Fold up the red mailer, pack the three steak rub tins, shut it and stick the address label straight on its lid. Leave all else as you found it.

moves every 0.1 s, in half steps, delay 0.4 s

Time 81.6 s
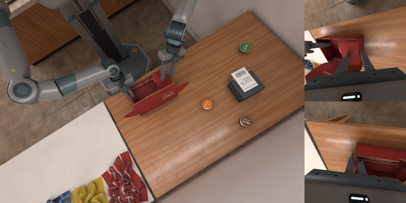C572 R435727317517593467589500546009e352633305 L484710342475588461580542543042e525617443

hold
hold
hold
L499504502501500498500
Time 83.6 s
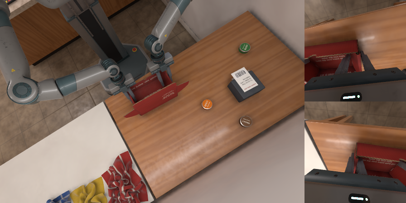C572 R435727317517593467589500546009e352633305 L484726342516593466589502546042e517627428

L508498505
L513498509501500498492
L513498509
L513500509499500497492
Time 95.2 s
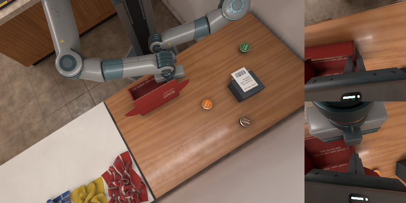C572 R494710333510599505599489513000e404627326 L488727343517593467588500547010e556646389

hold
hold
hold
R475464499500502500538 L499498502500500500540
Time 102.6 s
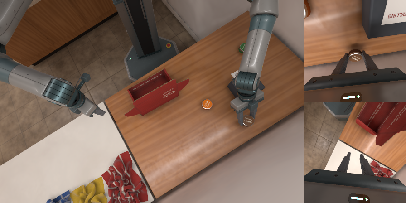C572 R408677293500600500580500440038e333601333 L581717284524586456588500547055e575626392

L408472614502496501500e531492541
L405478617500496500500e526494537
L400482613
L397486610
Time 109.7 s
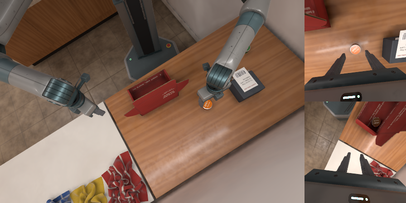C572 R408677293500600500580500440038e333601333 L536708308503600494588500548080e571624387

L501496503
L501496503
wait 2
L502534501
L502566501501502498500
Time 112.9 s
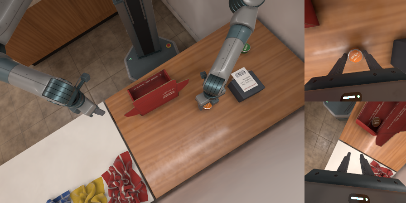C572 R408677293500600500580500440038e333601333 L536728308504600494588499547068e565635387

L501498503498500499495
L501498503500500500495
L501498503500500500500
L501498503500500500495e494494492
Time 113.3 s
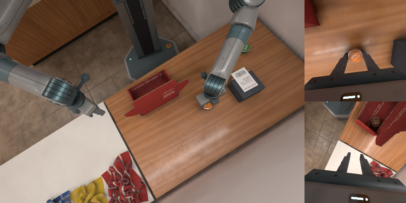C572 R408677293500600500580500440038e333601333 L536728308503600494588500547058e565635387

L499490502500500500504
L499452502
L501408504
L499382516
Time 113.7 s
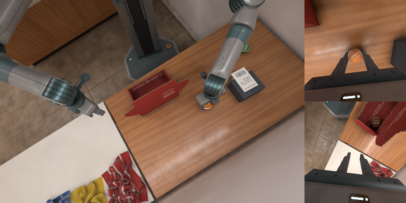C572 R408677293500600500580500440038e333601333 L536728308504600494588500547055e565635387

L496384539
L493408571500498500500e556458534
L488434599e562470551
L485456623502496501500e564482564
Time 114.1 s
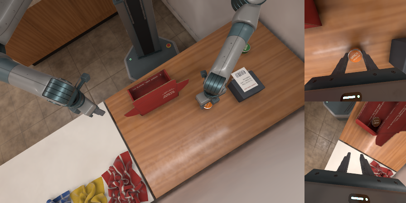C572 R408677293500600500580500440038e333601333 L536725307504600494588500547055e567631387

L478470633e558492568
L459478632502504501500e544498555
L437486616502512501500e523504534
L408492587502518501500e494512498
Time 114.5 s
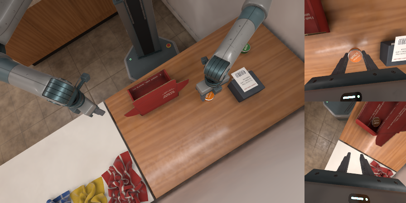C572 R408677293500600500580500440038e333601333 L535706316504600493588500548055e577624393

L388496551502516501500
L373498511502508501500
L366500479502500501500
L364500460502496501500
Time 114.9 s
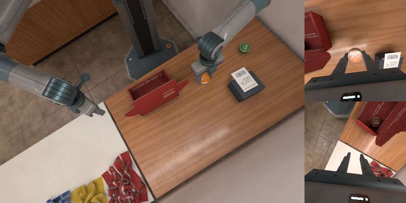C572 R408677293500600500580500440038e333601333 L530702336504600493588500547055e585623403

L364500454499494502500e392522408
L366502454499492502500e389518413
L372506454497492501500e390514422
L390520457e397522439
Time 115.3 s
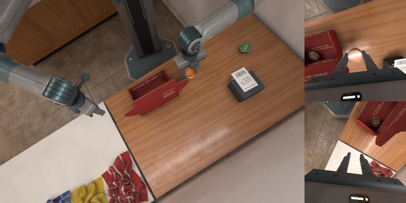C572 R408677293500600500580500440038e333601333 L511702341504600494591499541055e577626395

L413538463498496499500
L444562472
L470582480
L491594487497498501500
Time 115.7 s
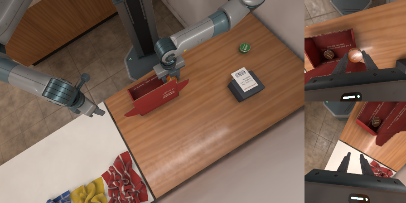C572 R408677293500600500580500440038e333601333 L489703333503600495589499545055e560630380

L501594490
L504580493
L503560497e485526508
L502534501e491512501
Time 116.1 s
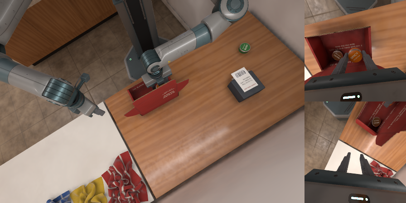C572 R408677293500600500580500440038e333601333 L477711327504600495589499546055e547635375

L501516503
hold
hold
hold
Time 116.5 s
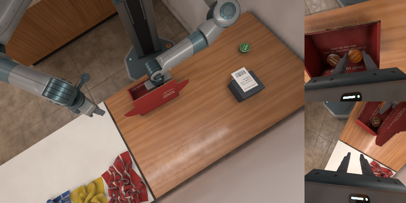C572 R408677293500600500580500440038e333601333 L477725326504600494588499547055e544642377

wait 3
R504498501 L502498501 B499499501
L504498499 B498498502
R506498502 L507498498 B497496502
R506496502500502500500 L508498496500502500500 B497495503
R506498500 L510498495 B496494503
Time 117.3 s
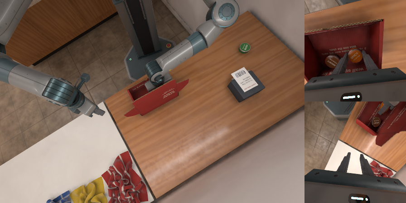C572 R408677293500600500580500440038e333601333 L477728326504600494588500547055e543643377

R509498499 L511498493 B495493504
R511498497500502500500 L513498492500502500500 B494491505
R513496498500504500500 L515498492 B494490506
R513496498 L516498490500504500500 B493489506
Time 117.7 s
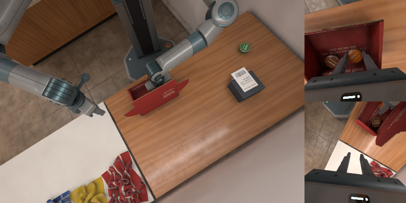C572 R408677293500600500580500440038e333602333 L477728326504600494588500547055e543642378

R514498496500504500500 L518498489 B493489506
R514498496 L519498487500504500500 B492488507
R514498496500504500500 L520498486500504500500 B491487508
R517498495 L522498484500504500500 B491486508
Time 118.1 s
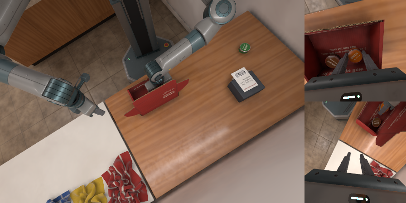C572 R408677293500600500580500440038e332602332 L477728326504600494588500548055e540642381

R517496495498504499500 L522498486500504500500 B491486508
R517498493498504499500 L523498485500504500500 B491486508
R519498494500506500500 L523498483500504500500 B490486509
R518498496 L523498483498504499500 B490485509
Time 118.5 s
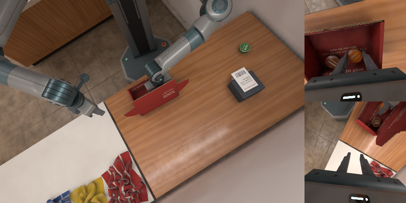C572 R408677293500600500580500440038e331602330 L477728326504600494588500547055e537641385

R519496496500504500500 L523498483498504499500 B490485509
R517496496499504502500 L524498483498504499500 B490485509
R517498494 L521498485500506500500 B491486508
R517498494500504500500 L521498485 B491486508
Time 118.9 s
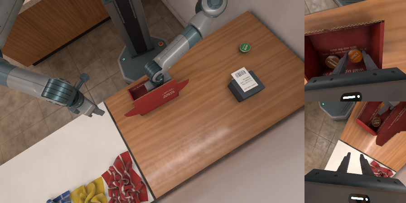C572 R408677293500600500580499440038e330602329 L477728326504600494588499547055e533640389

R518498494498504499500 L521498485500504500500 B491487508
R517498496498504499500 L520498484500504500500 B491487508
R514496497498504499500 L519498486 B492488507
R514496497500504500500 L518498488500504500500 B492488507
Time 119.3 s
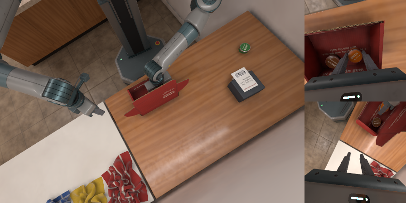C572 R408677293500600500580500440038e330602327 L477728326504600494588499547055e528639393

R513498495500504500500 L516498488 B493489506
R514498498 L517498490498504499500 B493490506
R512498499500502500500 L515498491 B494491505
R512498499500502500500 L514498493e496492494 B495492505
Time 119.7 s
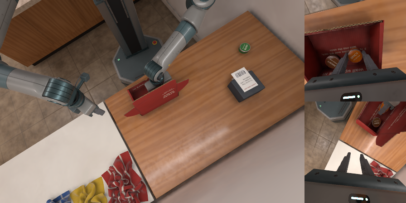C572 R408677293500600500580500440038e329602326 L477728326504600494588499547055e523639396

R509496500 L511498494500502500500 B496494504
R507498499500502500500 L509498495 B497495503
R506498501 L506498496 B497496502
hold
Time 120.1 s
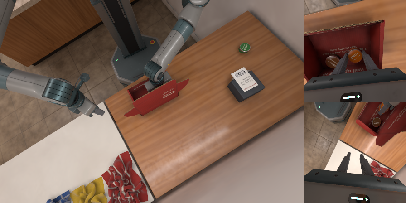C572 R408677293500600500580500440038e329603325 L477728326504600494588499547055e520638399

L503498499
hold
hold
hold
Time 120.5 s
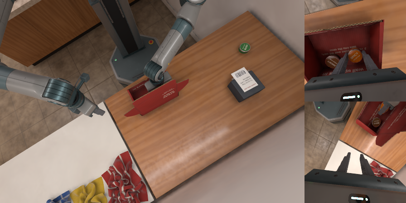C572 R408677293500600500580500440038e329602324 L477728326504600494588499547055e517637400

R501498503
hold
hold
L501498503500500500524
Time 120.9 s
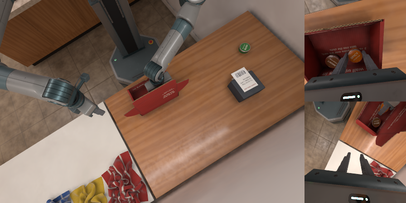C572 R408677293500600500580500440038e329602324 L477728325504600494588499547055e517637400

hold
hold
hold
hold
hold
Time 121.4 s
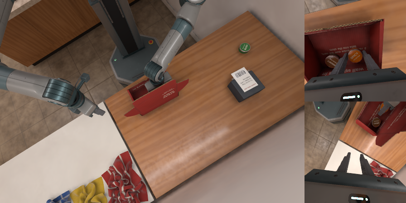C572 R408677293500600500580500440038e329603324 L477728325504600494588499547075e517637400

L501486503
L500446504
L501402507
L507378514
L518382528e550440510
L541406546
L563434563
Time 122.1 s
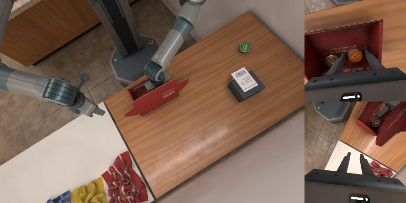C572 R408677293500600500580500440038e329603324 L477726326504600494588499547079e518636400

L587464583
L602482594
L611492598e590484600
L615496594
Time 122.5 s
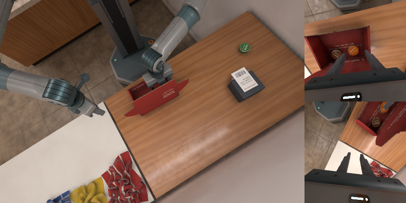C572 R408677293500600500580500440038e329603324 L480707329504600493588499547079e526627402

L620496587
L624498580
L630498572
L633498565e552474595
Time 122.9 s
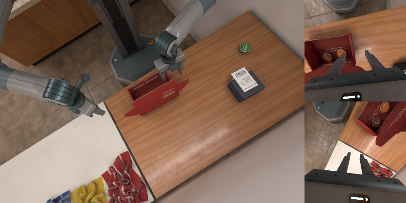C572 R408677293500600500580500440038e329603324 L495703342504600494588499547079e541624416

L637498562
L638498560
L638500560
L636502559
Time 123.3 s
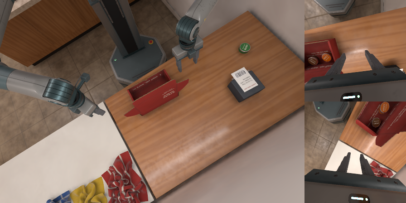C572 R408677293500600500580500440038e329603324 L515702355504600494588500547079e553621433

L638506560
L636508559e518484566
L636512559e514486560
L636512559e511488547
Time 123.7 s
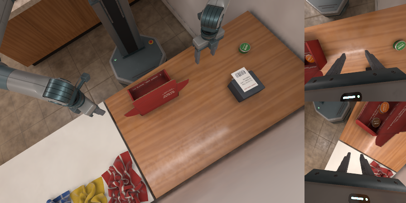C572 R408677293500600500580500440038e329603324 L537702365504600494588500547079e560617449

L636514559e507494541
L636514559e505498531
L637514557e502500523
L627514555e501500516
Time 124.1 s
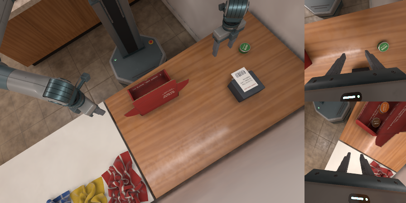C572 R409677293500600500580500440038e329603324 L560704374503600494588500547079e564614461

L588508539
hold
hold
hold
